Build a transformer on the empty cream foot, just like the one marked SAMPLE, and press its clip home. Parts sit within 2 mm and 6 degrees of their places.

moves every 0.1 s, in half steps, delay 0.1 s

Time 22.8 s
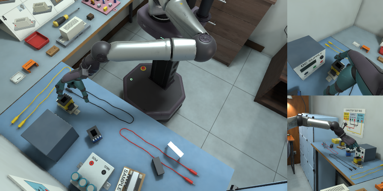C561 R441681341494590456401500514095t515491624i524601626m507602625r490540566l478539559e559633369

R572480444504446500500
R572484444504446500500
R572486442504446502500e519486509
R572488442504448502500e519488509
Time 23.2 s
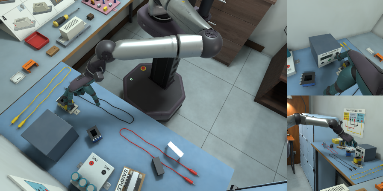C561 R453679332506591459401500485095t515491624i524601626m507602625r490540566l479539559e563629371

R574490442504448502500e515494507
R574492442504448502500e515492507
R574492444504446502500e510492505
R572494444504446502500e506492504
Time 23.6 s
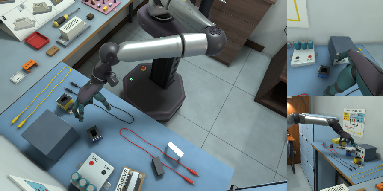C561 R465677322516592465409500458095t515491624i524601626m507602625r490540566l479539559e566628372

R572496442504448502500e502494502
R574498442504448504500e502494502
R574498442504448504500e502494502
R576498442502448504500e500500500
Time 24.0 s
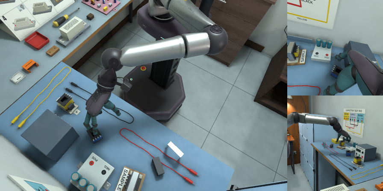C561 R476677313524593473425500434095t515491624i524601626m507602625r490540566l479539559e567626372

R574500442502448504500e496500498
R574502442502448504500e492500497
R574504442502446504500e492502497
R576504442502446504500e490506495
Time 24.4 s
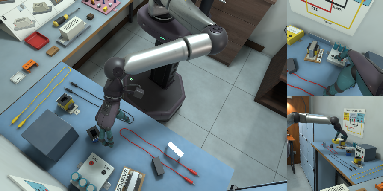C561 R488677304528594483447500415095t515491624i524601626m507602625r490540566l479539559e567626372

R576506442502448504500e490508495
R576510442500448504500e485508493
R576512442500448504500e481510491
R576514444500448506500e479514490
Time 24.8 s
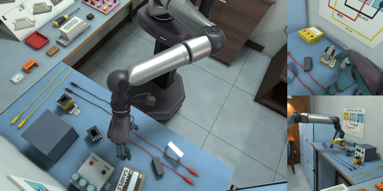C561 R500679295529595492473501404095t515491624i524601626m507602625r490540566l479539559e565627372

R576518444500448506500e477514490
R574522446498448506500e471518486
R570528448498448504500e467522487
R565534455498448504500e463524487
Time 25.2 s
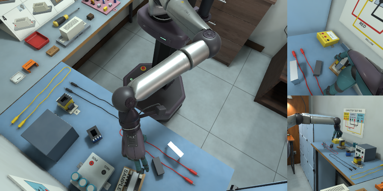C561 R512682286527596501502501400095t515491624i524601626m507602625r490540566l479539559e562629370

R557542461498452504500e461526487
R542546475498460504500e467532489
R527542486498472502500
R516530497
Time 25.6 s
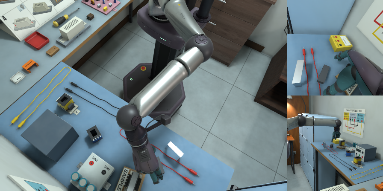C561 R520689280524597507527501404095t515491624i524601626m507602625r490540566l479539559e556633368

R506518502498492500500
hold
hold
hold
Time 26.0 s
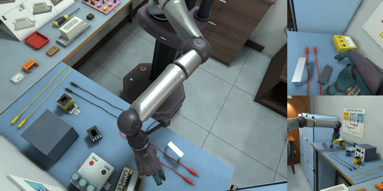C561 R522692279523597508532500405095t515491624i524601626m507602625r490540566l479539559e555635367

hold
R504514504t500507501i500498500m500495500
R508532505i500498500
R513550507t500507500i500499499m500495500
R515556507t500504500m500495500
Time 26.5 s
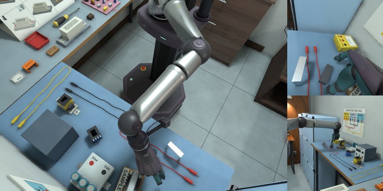C561 R522695280523597508532500405085t515497625i523596627m507598625r490540566l479539559e555636368

R513556507t500504500i500504498m500495500e508532503
R513550507t500505500i500507498m500495500e508534503
R508534505t500505500i500509498m500495500e504524502
R504518506t500504500m500495500
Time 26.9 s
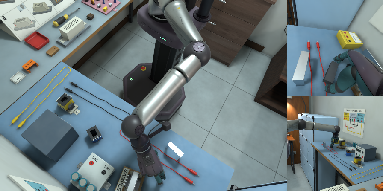C561 R524704280523597508532500405077t515503624i523597627m507592625r490540566l479539559e556641368

Rt500505500m500495500
Rm500495500
Rt500504500m500495500
Rt500504500m499500500
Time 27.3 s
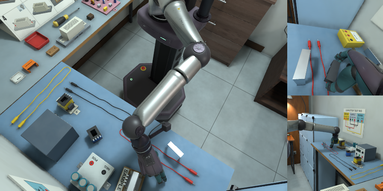C561 R525706281523597508532500405073t515507624i523604625m507588625r490540566l479539559e557642368

Rm500501500
Rt500504500i500496501m500498500
Rt500512499i500492502m500492499r500500498l500500498
Rt501521498i500488503m500488498r500500497
Rt501522497i500489502m500488498l501500497
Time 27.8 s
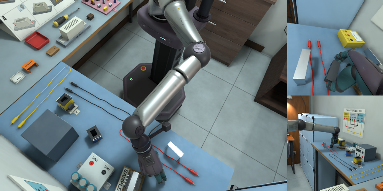C561 R525706281523597508532500405068t515510624i523600626m506587625r490540566l479539559e557642368

Rt501522497i500491501m500485498r500500497
R500494502t500520497r500500497l501501498
R500478502500502500500m500482497l500500498
R498460504500506500500r500500497l500500498
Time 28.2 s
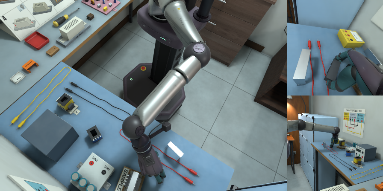C561 R525706281523597508532500405060t516514624i523590628m506588625r490540562l479539556e557642368

R491440511500518500500l500500498
R477428520500532500500e537464511
R460426529500542500500r500501497l500501498e545468516
R449430538500548500500
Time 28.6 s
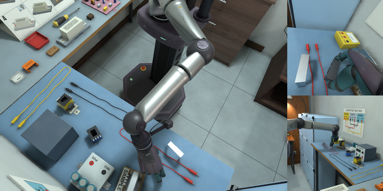C561 R524699281523597506525500403060t516514625i523590628m506588625r491540559l479540554e560638369

R438438547500552500500
R430446552500552500500t499520497r499501499l500501499
R426454556500552500500e529482514
R422458556500552500500
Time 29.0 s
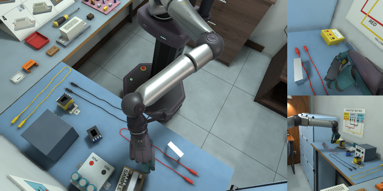C561 R515689287524597500498500400060t516514625i523590628m506588625r490541557l479541552e567632372

R422464558500552500500r500501499
R420466558500554500500
R421470560500554500500e513490507
R421474560500554500500e510500505
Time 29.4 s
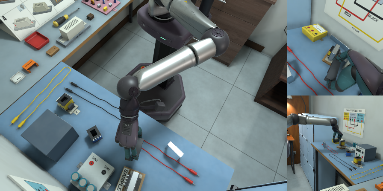C561 R503683296523597493470500405060t516514624i523590628m506588625r490542556l478541551e570630373

R421476560500552500500
R420478558500552502500
R420480558500552502500e500500500
R420482558500552500500e498506498
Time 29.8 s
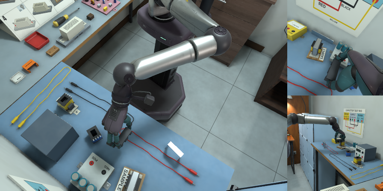C561 R490680304520597486443500418060t516514624i523590628m506588625r490542556l478541551e572629374

R420484558500552500500
R421486560500552500500
R421486560500554500500e485506493
R421488560500554500500e483512491
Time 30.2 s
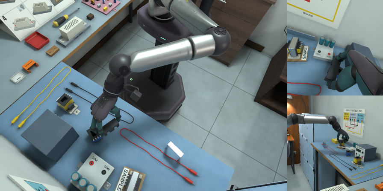C561 R477677313516597481423500437060t516514624i523590628m506588625r490542556l478541551e571629374

R420490558500554500500e479514490
R420492558500552502500e475516488
R420494558500552502500e471520486
R419494561500552502500e471520486
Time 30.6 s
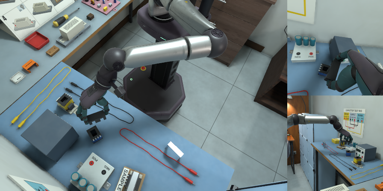C561 R464676321510597477408501462060t516514624i523590628m506588625r490542556l478541551e568631372

R420496558500552500500e465522485
R418500559500554500500e457522483
R420502558500554500500e455528484
R420504558500554500500e450526482
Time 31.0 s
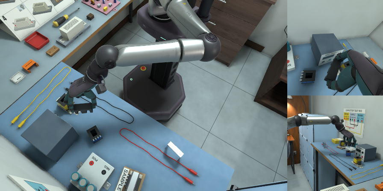C561 R451676330503597476401500490060t516514624i523590628m506588625r490542556l478541551e563634370

R420508558500552500500e447532484
R422514558500552500500
R424520556500552500500
R430526552500552502500
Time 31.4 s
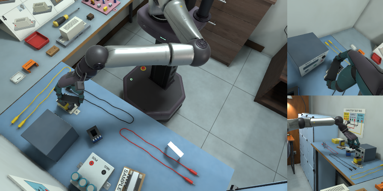C561 R439677339496597476402501519060t516514624i523590628m506588625r490542556l478541551e554638367

R441532543500550502500e445544492
R455536534500544500500e454546496
R472536522500532500500e468540499
R485534513500522500500
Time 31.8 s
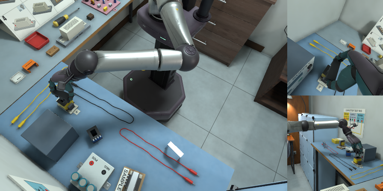C561 R428682346489597478410500544060t516514624i523590628m506588625r490542556l478541551e546644366

R494528506
R498524504
hold
hold
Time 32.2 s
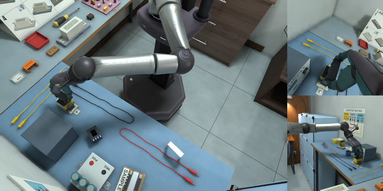C561 R426688347487597479415500553060t516514624i523590628m506588625r490542556l478541551e544648366

hold
hold
R502500502
R502504502
hold
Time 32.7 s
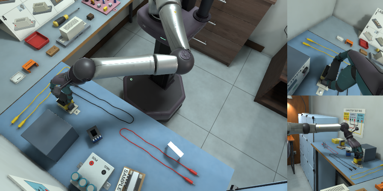C561 R426689347487597479415500553060t516514624i523590628m506588625r490542556l478541551e544649366

R500506502
R500508502
R500512502
R500518504
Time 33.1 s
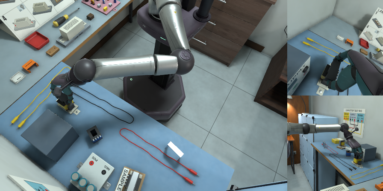C561 R427690347487597479415500553060t516514624i523590628m506588625r490542556l478541551e544649366

R500522504
R500524504
R500522504
R500516502
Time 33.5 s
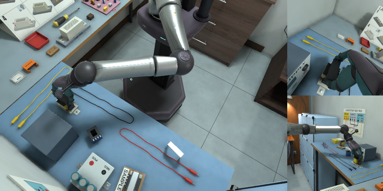C561 R427694347487597479415500553060t516514624i523590628m506588625r490542556l478541551e544651366

hold
hold
hold
Rt500510499i500499500m500491499
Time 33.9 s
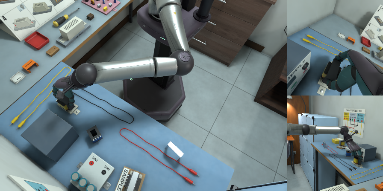C561 R427695347487597479415500553061t516513625i523590628m506588625r490542556l478541551e544652367

R500500504t499500500i499500500m500500501
Rt500498500i500502500m500502500
R500496504t500496500i500504500m500504500e496506500
R500478504t500484500i501508499m500510499r500499502l500499502e500498500
R504458506498502500500t500476498i500510498m500517499r500497503l500499504
R524438502496502502500t500481499i500509498m500513500r500498506l500499503
R550430494492504505500i500507498m500506500l501499505
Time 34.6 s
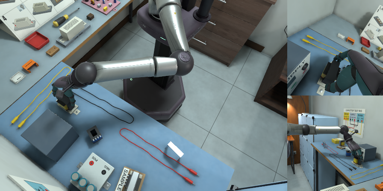C561 R427693347487597479415500553085t516498625i524598627m507599625r490541558l478541553e544651367

R581440482491506507500i500504499r500500503e577488514
R608456469489506507500i500501500r500500502l501499504e596506524
R623472462489508507500t499501500r500500502l500500502e611516535
R633482459489508507500r500500502e612524543
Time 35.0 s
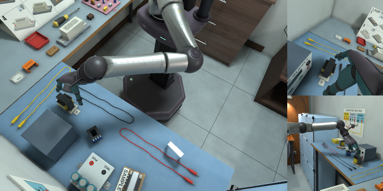C561 R437684345484596475417500555096t516489623i524605625m507605625r490540563l479539558e555648368

R635488459489508507500r500500502l500500501e608528550
R635494459489506507500r500500502e601532554
R635496457489506507500e595532559
R635498457489506509500e587532561
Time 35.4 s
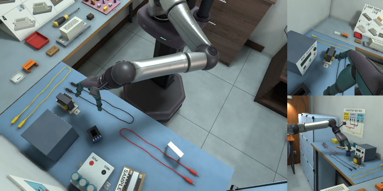C561 R458682338479593470419500559096t515490623i523602625m507605625r490540565l479539559e572653375

R637500457489508509500e579530562
R637502457489508509500e571530561
R635502455489506509500e563528559
R635504455489506507500e555524556
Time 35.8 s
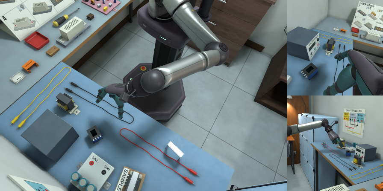C561 R479681330473590465421500562096t515490623i523602625m507605625r490540566l479539560e585658385

R635506455491506507500e552506552
R635506455491508507500e550492548
R635508455491508509500e542494543
R635508455489506509500e533502538
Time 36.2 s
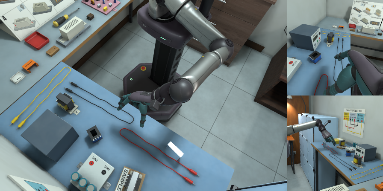C561 R500682323468586462424500565096t515490623i523602625m507605625r490540566l479539560e594660394

R635510453489506509500e522510530
R635510453489506509500e516508521
R635512451489506509500e509502511
R633514451491506509500e502498502
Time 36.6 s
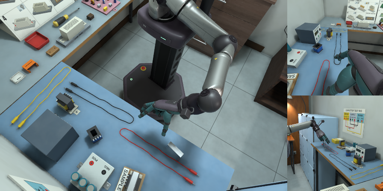C561 R521684315461582458426500568096t515490623i523602625m507605625r490540566l479539560e598661399

R629516452491508509500e493494491
R619520453491508509500e484492479
R589526457491506509500
R555528464492504507500
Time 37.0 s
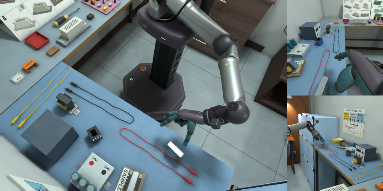C561 R540686308456578456429500570096t515490623i523602625m507605625r490540566l479539560e598660398

R526522476
hold
hold
hold
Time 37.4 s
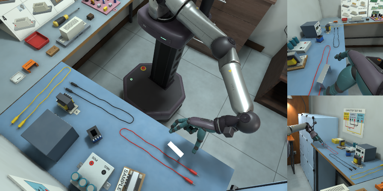C561 R549690302452575454431500572096t515490623i523602625m507605625r490540566l479539560e595660395

hold
R494512494t500509501i500497500m500495500
R485526487i500497500
R476540478i500498500m500495500
R472544474t500505500i501502499m500495500
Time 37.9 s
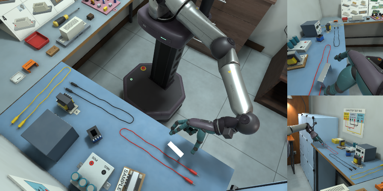C561 R548692301452575454431500572088t515496624i523598627m507601625r490540566l479539560e594660394

R470544474498500500500t500505500m500495500e472500472
R474538478t500506500i501504498m500495500
R481526485t500506500i500509498m500495500
Rt500505500m500495500
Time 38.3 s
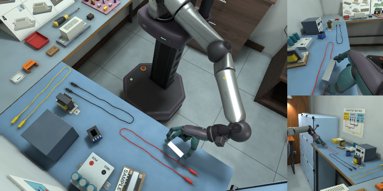C561 R544699296452575454431500572078t515503624i524595627m506595625r490540566l479539560e589661390

Rt500505500m500495500
Rt500505500m500495500
Rt500504500m500495500
Rt500501500m500499500
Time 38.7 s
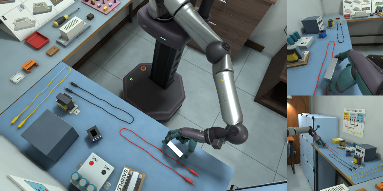C561 R543701295452575454431500572072t515508624i523602626m506589625r490540566l479539560e588661389

Rt501520498i500491502m500490499r500501499l500500499
Rt503540491i499480503m499481496r500500497l501500497
Rt505553483i499473503m499472494
Rt504552482i499479502m499473494r500500497
Rt505555480i499481501m499473494r500500497l501500498
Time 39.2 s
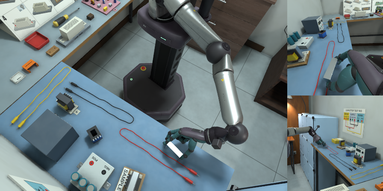C561 R542700295452574453431500572065t515510625i523593628m506587625r490540564l479539557e588661389

Rt505557479i499484500m499475494l500500498
R500498502t504555480r500500497l500500498
R496482504r500500497l500500498
R487464509500498500500
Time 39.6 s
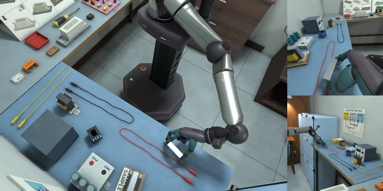C561 R543700295452574453431500572064t515509625i522591628m506586625r490540560l479539555e588661389

R456450522500496500500r500501497l500501498
R423448538500494500500
R394450553500494500500e531512536
R378454560500494500500r499501499l500501499e525516532
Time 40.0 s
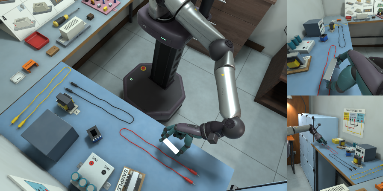C561 R536694298454575452429501570064t514509625i522591628m506586625r491541557l479540552e592659391

R369456565500494500500e522500524
R365460565500492500500e519482515
R365462567500492502500r500502499l500501499
R365466567500492502500
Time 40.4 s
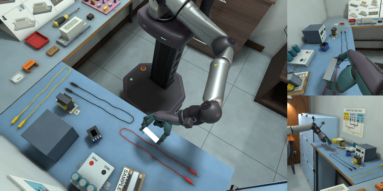C561 R515687307456575451426501567064t514509625i522591628m506586625r490541557l478541552e596660396

R365468567500494502500
R363468567500494502500i500485500e488482481
R363470567500494502500e480478472
R363470567498494500500e473478466
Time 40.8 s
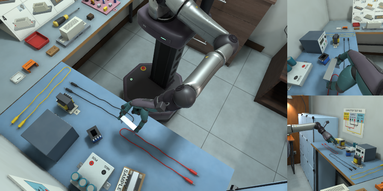C561 R494682317458575449423501564064t514509625i523591628m506586625r490543556l478542551e596656395

R363472567498494500500
R363472567498492502500
R363474569500492502500e452448448
R363476569500492502500e439444443
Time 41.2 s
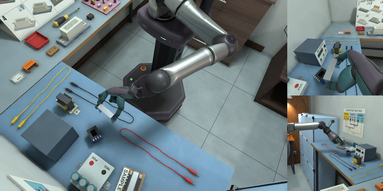C561 R472678327460575447421501561064t514509625i523591628m506586625r490543556l478542551e591651388

R363478569500494502500e427438440
R363482567500494500500e417430438
R363486569500494500500e403430439
R363490567500492500500e391430442
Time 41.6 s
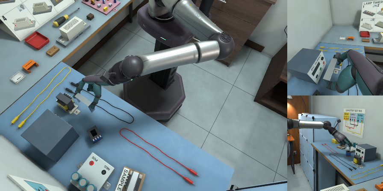C561 R451675337462575445418501558064t514509625i523591628m506586625r490543556l478542551e581640379

R371498564500492502500e390440451
R386508557e395456460
R419520543498496502500e424476474
R452526528e449498484
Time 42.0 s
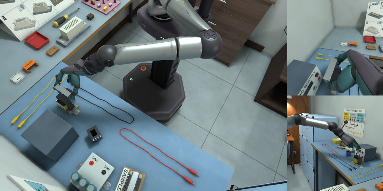C561 R431676346464575444416501554064t514509625i523591628m506586625r490543556l478542551e563630370

R477528516500498500500
R491524509500498500500
R496516504
Rt506555480i499486500m500475495
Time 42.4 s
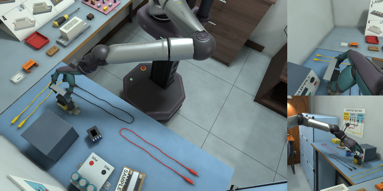C561 R427680348465574443415501553064t514509625i523591628m506586625r490543556l478542551e557630368

hold
hold
hold
R498502504
R498504504498502500500
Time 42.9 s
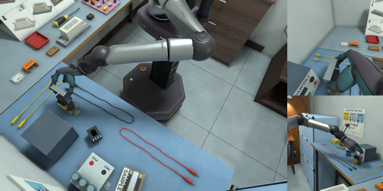C561 R427681348465574443415501553065t514509625i523591628m506586625r490543556l478542551e557631368

R498508502
R498512502500502498500
R498514500504500498500
R498516500506500496500
